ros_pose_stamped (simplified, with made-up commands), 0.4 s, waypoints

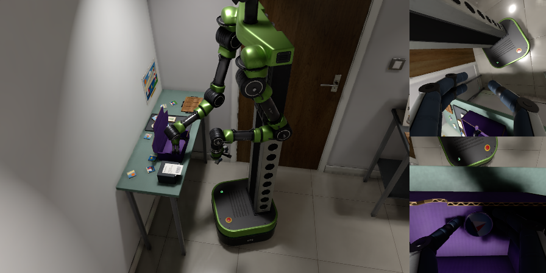R 460 -79 873, 0 3 -100, 23 97 3, 57, tips 0 -38 145, 12 34 146, -12 39 147. L 199 153 1022, -36 -49 -79, 54 59 -60, 36, tips 0 27 146, 12 -26 147, -12 -26 147. Base. Camera 438 1363 2364, -8 -72 -69, -99 16 -4
right_pose: {position: {x: 0.4604, y: -0.0789, z: 0.8731}, orientation: {x: -0.118, y: -0.993, z: -0.014, w: 0.001}}
right_gripper: {position: 0.0572}
right_thumb: {thumb_x: 0.0000, thumb_y: -0.0376, thumb_z: 0.1446}
right_index: {index_x: 0.0115, index_y: 0.0339, index_z: 0.1459}
right_middle: {middle_x: -0.0115, middle_y: 0.0394, middle_z: 0.1468}
left_pose: {position: {x: 0.1993, y: 0.1529, z: 1.0216}, orientation: {x: -0.333, y: -0.887, z: 0.309, w: 0.087}}
left_gripper: {position: 0.0358}
left_thumb: {thumb_x: 0.0000, thumb_y: 0.0272, thumb_z: 0.1457}
left_index: {index_x: 0.0115, index_y: -0.0257, index_z: 0.1468}
left_middle: {middle_x: -0.0115, middle_y: -0.0257, middle_z: 0.1468}
base: {forward: 0.0000, left: 0.0000, turn_left: 0.000}

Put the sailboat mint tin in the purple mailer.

right_pose: {position: {x: 0.4601, y: -0.0788, z: 0.8872}, orientation: {x: -0.116, y: -0.993, z: -0.015, w: -0.002}}
right_gripper: {position: 0.0606}
right_thumb: {thumb_x: 0.0000, thumb_y: -0.0394, thumb_z: 0.1456}
right_index: {index_x: 0.0115, index_y: 0.0378, index_z: 0.1467}
right_middle: {middle_x: -0.0115, middle_y: 0.0392, middle_z: 0.1468}
left_pose: {position: {x: 0.1993, y: 0.1529, z: 1.0216}, orientation: {x: -0.333, y: -0.887, z: 0.308, w: 0.086}}
left_gripper: {position: 0.0364}
left_thumb: {thumb_x: 0.0000, thumb_y: 0.0275, thumb_z: 0.1458}
left_index: {index_x: 0.0115, index_y: -0.0262, index_z: 0.1472}
left_middle: {middle_x: -0.0115, middle_y: -0.0262, middle_z: 0.1472}
base: {forward: 0.0000, left: 0.0001, turn_left: 0.000}
